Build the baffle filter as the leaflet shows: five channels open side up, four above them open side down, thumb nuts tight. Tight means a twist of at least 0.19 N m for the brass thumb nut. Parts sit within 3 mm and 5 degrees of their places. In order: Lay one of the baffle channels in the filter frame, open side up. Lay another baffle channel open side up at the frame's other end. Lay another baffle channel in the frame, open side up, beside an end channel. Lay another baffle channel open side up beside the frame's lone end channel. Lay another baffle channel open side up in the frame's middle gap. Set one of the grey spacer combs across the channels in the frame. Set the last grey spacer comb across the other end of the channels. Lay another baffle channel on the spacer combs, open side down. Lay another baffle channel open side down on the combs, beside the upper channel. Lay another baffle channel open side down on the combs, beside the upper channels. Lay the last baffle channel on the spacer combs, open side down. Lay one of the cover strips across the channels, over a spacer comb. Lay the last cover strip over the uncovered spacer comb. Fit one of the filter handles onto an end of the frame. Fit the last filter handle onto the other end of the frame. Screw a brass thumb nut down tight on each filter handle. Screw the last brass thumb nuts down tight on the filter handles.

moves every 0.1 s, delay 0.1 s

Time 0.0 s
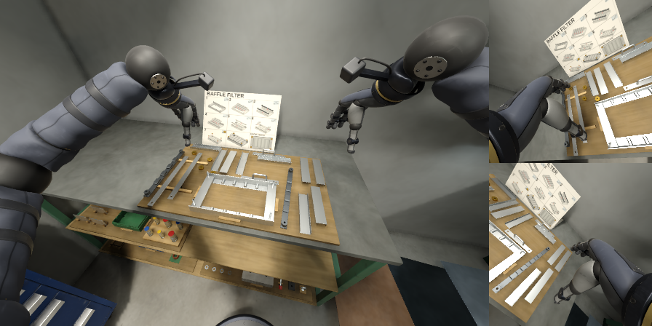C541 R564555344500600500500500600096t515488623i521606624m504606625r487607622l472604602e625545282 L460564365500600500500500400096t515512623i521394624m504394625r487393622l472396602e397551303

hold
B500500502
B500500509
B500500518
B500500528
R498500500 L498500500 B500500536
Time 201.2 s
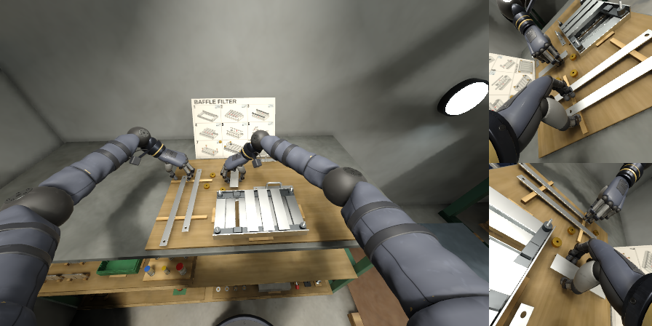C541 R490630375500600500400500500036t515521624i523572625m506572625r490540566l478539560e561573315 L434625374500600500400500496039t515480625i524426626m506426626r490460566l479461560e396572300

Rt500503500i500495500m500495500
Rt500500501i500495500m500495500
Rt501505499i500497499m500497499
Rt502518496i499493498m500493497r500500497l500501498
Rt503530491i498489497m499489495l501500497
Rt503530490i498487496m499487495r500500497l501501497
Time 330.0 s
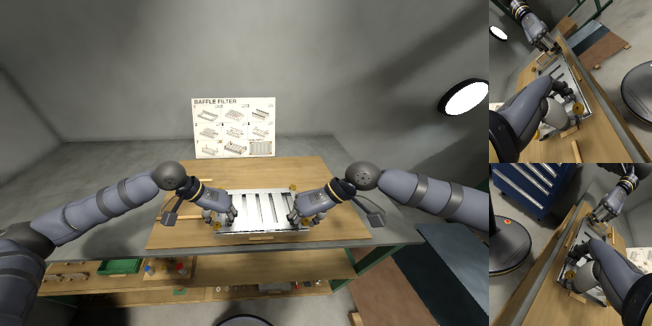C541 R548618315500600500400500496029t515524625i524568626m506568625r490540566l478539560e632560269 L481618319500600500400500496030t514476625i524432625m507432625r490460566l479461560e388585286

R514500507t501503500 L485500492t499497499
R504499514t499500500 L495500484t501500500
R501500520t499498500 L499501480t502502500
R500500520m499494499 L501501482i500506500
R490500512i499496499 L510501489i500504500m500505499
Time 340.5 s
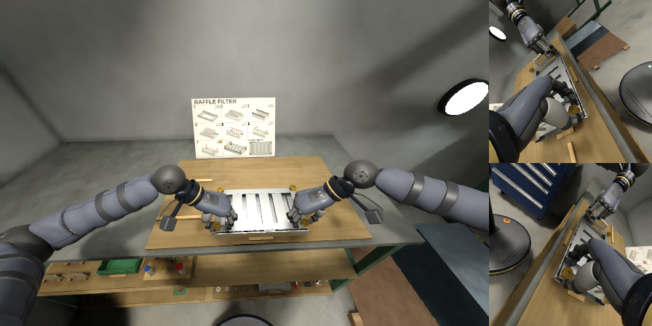C541 R547618316500600500400500496033t513520625i524568625m506568625r490540566l478539560e631561272 L482619319499600500400499495035t522482625i524432625m506432625r490460566l479461560e388586288

R519501499t504508500e508495484 L482500506t490490499
R515500508t501503500e503499494 L485500493
R505499514t499500500e497500507 L495499484t500499499
R501500520m499494498e494502513 L499500480t502501500
R500500521m499492498e493502514 L501501482i500505499m500501500
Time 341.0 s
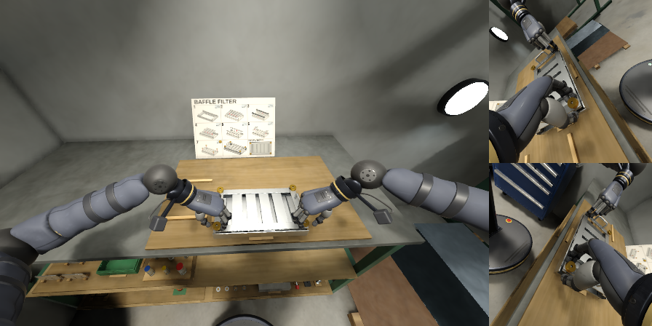C541 R552619320500600499400500495031t516526624i525572626m506572626r490540566l478539560e632560271 L477619315500600501400500495029t514473624i524430626m506427626r490460566l479461560e383584282

R490500513m500494498 L511501489
R481500502i498493499m500499500 L520500499i500501500m500506499
R487500492m500501501 L513500508i500499500
R499500486i500499500m500502501 L501500514m500501500
R500500481i500501500 L500500518m500499500
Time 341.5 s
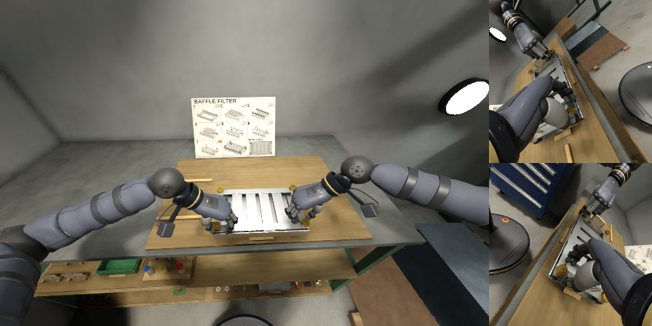C541 R547618320500600500400500496029t511523624i523567625m506568625r490540566l478539560e630560273 L482618315500600500400500496029t521477625i524432625m506433625r490460566l479461560e387585285

R498500481 L502500519t493497499
R508501489t506506500 L491500515t491496499
R519501500t505507499 L480500509t485492499
R515501509t501503500 L486501496t490492498
R505500514t499500499 L496500484t498498500
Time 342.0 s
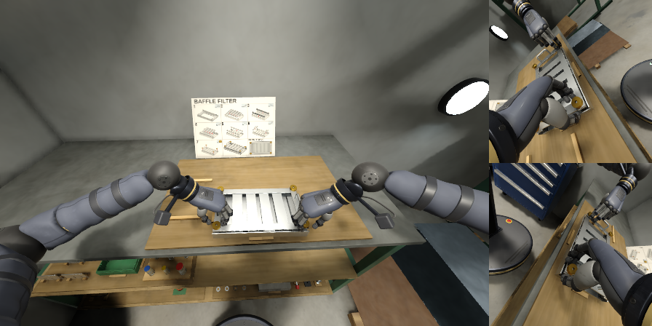C541 R552618316500600500400500495030t517527624i523569625m507574627r490540566l478539560e633560267 L478618319500600500400500495029t513474624i524429625m506432625r490460566l479461560e385584283

R502500519t498499500m500493498 L500500479t501501500
R501500521i500498500m500492498 L501500482t503502501i500504500
R490500515i499493499m500494498e493497515 L511501490i500501500m501504499
R481501503i498491499m500499500 L519501500m501504499
R487500492m500501500 L513500509m500501500
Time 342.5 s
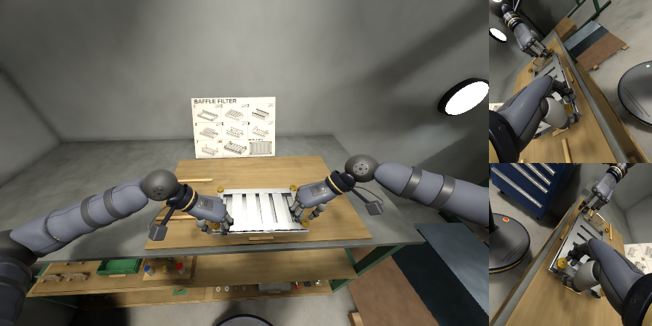C541 R547618323500600500400500496027t515525624i524568625m506566625r490540566l478539560e629560275 L482618312500600500400500496028t515475625i524432625m507432625r490460566l479461560e386585284

R499500485i499500500m500502501 L502499514
R501499482i501501500 L500499517
R499500482t503501500 L501500519t493497499
R508501489t505504500 L491500516t491495499
R518501499t504506499 L481500509t488491499
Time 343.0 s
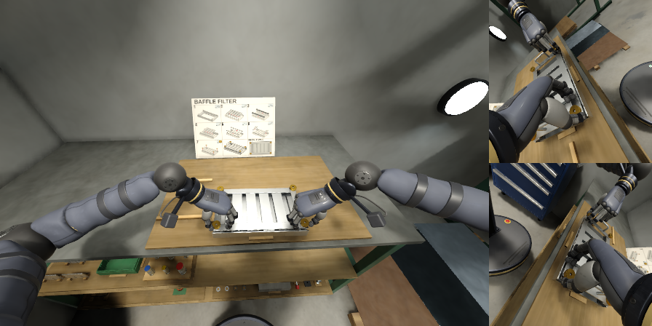C541 R548618315500600500400500496029t514523625i524568625m507568626r490540566l478539560e632560270 L481618320500600500400500495033t519480625i524432625m506432625r490460566l479461560e388585287

R513500509t501503500 L487500495t492492498
R502500513t500501500 L499499486t498499500e494496494
R497500511m499494498 L504500488t500501500
R496500506500497500500t499499500i499500500m499494498 L505501497500497500500t502502501i500502500
R498501503500480500500m499495498 L504501500500480500500
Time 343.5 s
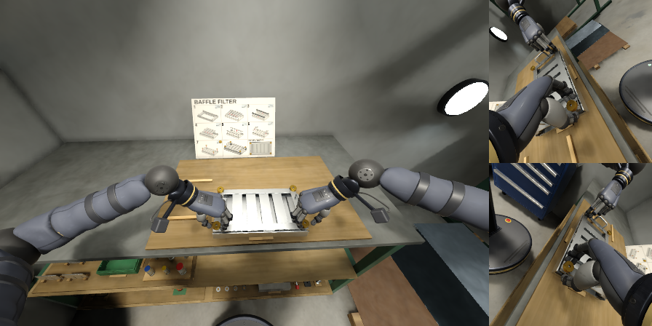C541 R550619319500600500400500494028t516526625i524569625m506569625r490540566l478539560e631560271 L479619316500600500400500494027t514474624i524432625m506432625r490460566l479461560e385585283

R499500501500462500500i499498500m500499500 L501500500500462500500
R499500500500453500500 L499499500500453500500
R500500500500453500500e475502536 L500499500500453500500
R500500500500468500500i499497500m500501500 L501499500501467499500
R501500501500487500500
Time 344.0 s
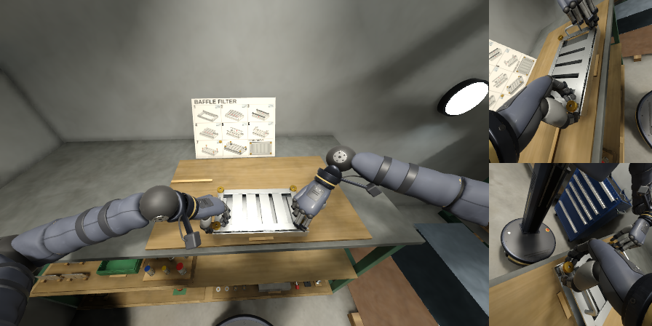C541 R550619319500600500430500429029t515525624i524569626m506568625r490540566l478539560e621562286 L479619316500600500429500429029t515475625i524432625m507428626r490460566l479461560e385589281

R501500500 L499500501500497500500m499504499
Ri500497499m501499500 Lm499505498
Lm499506498
hold
Rt500502500 Lt501497500i500502500m499505498
R499499499500501499500t500505500i500499500m500499500 L498499501500501501500t501494500i500505500m499503499
R497498498500502499500t500505500 L497498501500502501500i500505500m499502499
